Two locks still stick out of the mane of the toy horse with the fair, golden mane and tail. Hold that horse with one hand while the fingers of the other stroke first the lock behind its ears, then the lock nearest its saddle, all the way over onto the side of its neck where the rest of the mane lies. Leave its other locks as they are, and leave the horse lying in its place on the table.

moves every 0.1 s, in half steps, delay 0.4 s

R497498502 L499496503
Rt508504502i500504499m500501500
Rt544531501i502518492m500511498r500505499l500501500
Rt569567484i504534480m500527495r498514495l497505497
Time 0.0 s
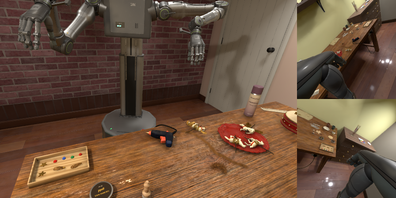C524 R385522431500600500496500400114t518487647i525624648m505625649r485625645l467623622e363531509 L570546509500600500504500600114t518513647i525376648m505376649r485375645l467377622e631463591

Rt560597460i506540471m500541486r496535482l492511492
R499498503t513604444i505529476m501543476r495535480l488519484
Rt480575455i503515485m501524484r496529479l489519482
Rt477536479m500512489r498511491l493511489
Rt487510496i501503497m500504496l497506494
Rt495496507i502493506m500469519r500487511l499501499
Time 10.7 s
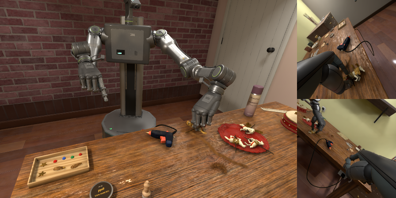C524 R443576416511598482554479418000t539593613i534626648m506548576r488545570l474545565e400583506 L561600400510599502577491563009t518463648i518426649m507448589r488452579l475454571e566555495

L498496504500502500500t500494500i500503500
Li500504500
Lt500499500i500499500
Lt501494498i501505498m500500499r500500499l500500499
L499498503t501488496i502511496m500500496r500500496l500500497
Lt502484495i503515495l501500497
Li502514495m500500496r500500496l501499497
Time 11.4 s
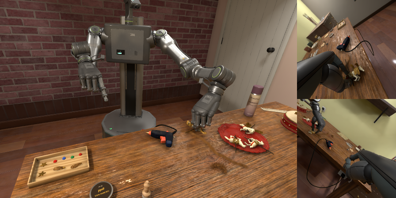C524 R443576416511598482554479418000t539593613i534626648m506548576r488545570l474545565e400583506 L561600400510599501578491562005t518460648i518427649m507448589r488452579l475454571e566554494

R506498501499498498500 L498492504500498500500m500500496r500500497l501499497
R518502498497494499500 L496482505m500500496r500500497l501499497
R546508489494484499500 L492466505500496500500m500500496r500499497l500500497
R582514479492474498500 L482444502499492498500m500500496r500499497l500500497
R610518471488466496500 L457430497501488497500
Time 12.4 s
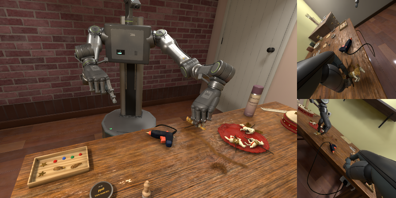C524 R454578413514597480563476426000t539593613i534626648m506548576r488545570l474545565e406581505 L559593400510599502575491565002t518458648i519429648m508448579r488452570l475453563e566554494

R597520480487470494500 L394484488502486499500
R571514487489478495500 L421492492m500499499r500498499l500499500
R543508493493486497500 L450494497501494497500
R523504499496492498500 L471494500
hold
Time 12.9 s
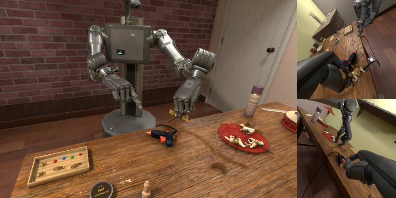C524 R482584405522595476581468451000t539593613i534626648m506548576r488545570l474545565e418569500 L534583396512599504566489574002t518458648i519429649m508447575r488450567l474451561e551555489

hold
R499498503
hold
hold
L499498503
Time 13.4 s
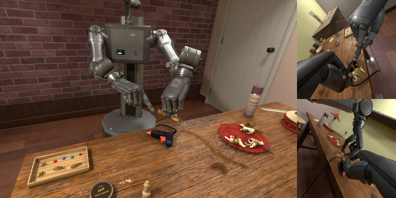C524 R490585403526593475585466459000t539593613i534626648m506548576r488545570l474545565e421566499 L526582395513599505564488576003t518458648i519429649m508446574r488449566l474450561e546555488

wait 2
R512500504
R526504507
R532504512
R529502519
R524498522
R521498525
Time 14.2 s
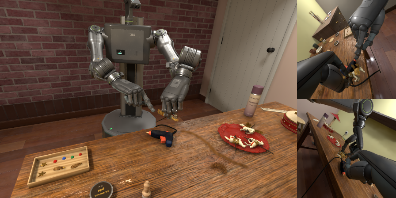C524 R491586403526593475584465459000t539593613i534626648m506548576r488545570l474545565e421566499 L526582395513599505564488576003t518458648i519429649m508446574r488449566l474450561e546556488

R517498522i501504498
R515500523i501505497
R516500521
R515496519
R513488516
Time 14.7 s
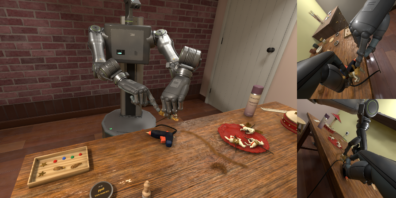C524 R497586406526593475584465459000t539593613i534626648m506548576r488545570l474545565e425567501 L526582395513599505564488576003t517458648i519429649m508446574r488449566l474450561e546556488

R505480511
R487476494
R469476478
R455486460 Lt503486495
R454494451
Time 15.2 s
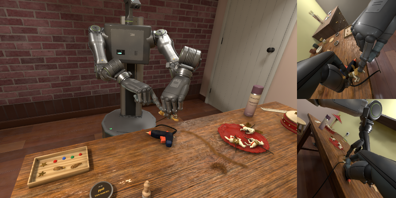C524 R500586410526593475584465459000t539593613i534626648m506548576r488545570l474545565e428569503 L526582395513599505564488576003t517458648i519429649m508446574r488449566l474450561e546556488

R471508452
R489514457
R501512473
hold
hold
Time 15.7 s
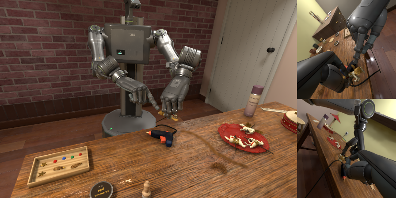C524 R494584403526593475585466459000t539593613i534626648m506548576r488545570l474545565e424564499 L526582395513599505564488576003t518458647i519429649m508446574r488449566l474450561e546556488

hold
R498498504
hold
R504500507
R515502512
R523502516
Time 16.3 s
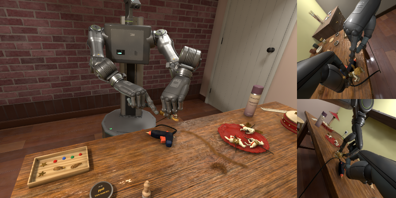C524 R494586398526593475584465459000t539593613i534626648m506548576r488545570l474545565e423557496 L526582395513599505564488576003t518458647i519429649m508446574r488449566l474450561e546556488

R527500518
R527496518
R527496518
R527496518i500504498
R525496520i500504497
R521494517i500504497
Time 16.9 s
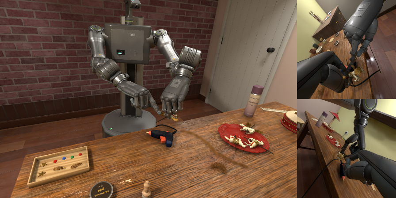C524 R498586400526593475584465459000t539593613i534626648m506548576r488545570l474545565e425558497 L526582395513599505564488576003t518458647i519429649m508446574r488449566l474450561e546556488

R520494516i501505497
R517488515i501505497
R513484516i501506496
R498476516i502506496 Lt506485496
R474474515i502506496 L497496502
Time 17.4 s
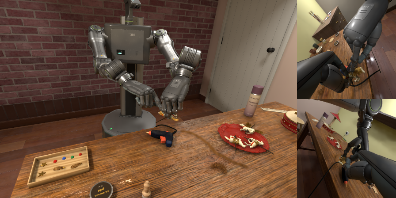C524 R503586403526593475584465459000t539593613i533625648m506548576r488545570l474545565e429559499 L526582395513599505564488576003t517458647i519429649m508446574r488449566l474450561e546556488

R463476513i501505497
R469484508 Lt502485495
hold
R495494503
hold
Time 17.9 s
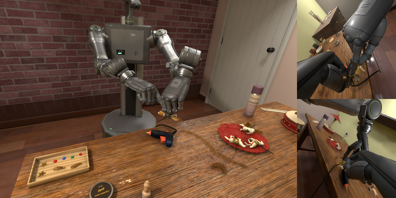C524 R503583405526593475584465459000t539593613i534627647m506548576r488545570l474545565e429560499 L526582395513599505564488576003t519458648i519429648m508446574r488449566l474450561e546555488

hold
hold
hold
R492492505 L512496507500502500500
R487488509 L530498509498504501500
R471476514 L566500514499508503500
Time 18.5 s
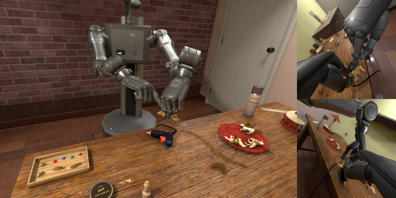C524 R500582405526593475584465459000t539593613i534627647m506548576r488545570l474545565e427562500 L526582395513599505564488576003t519458648i519429649m508446574r488449566l474450561e546555488

R460468519 L595504517501512504500t500486495
R449460521 L617510518501516504500
R448458522 L623520520501516504500
R449458521 L621536521501516504500
R455464520 L613552519501516504500
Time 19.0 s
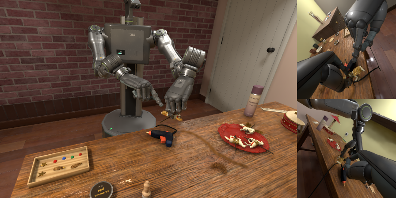C524 R497579407526593475584465459000t539593613i534627647m506548576r488545570l474545565e425565500 L534583396512599504566489574003t519458648i519429649m508446574r488449566l474450561e552555489

R465472516 L588564517501514504500
R474478512 L560566511499512503500
L532554508499508503500
L513538506498506501500
L503522505
